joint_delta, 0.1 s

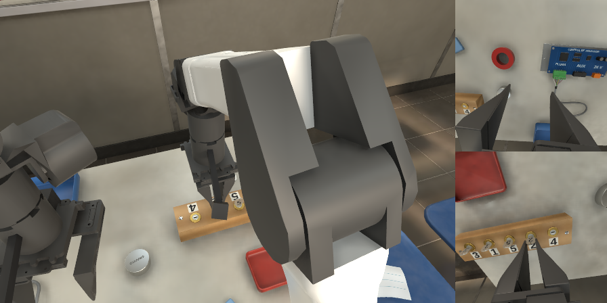R joints 10 24 88 63 90 5, 406 -237 62, 7 1 -100, -9 100 0, 17. L joints 51 28 73 79 90 48, 268 -5 107, 0 -1 -100, 5 100 -1, 75. Camera 84 -195 492, 72 -15 -68, -22 -97 -2

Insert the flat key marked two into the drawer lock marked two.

R500501509490500500495
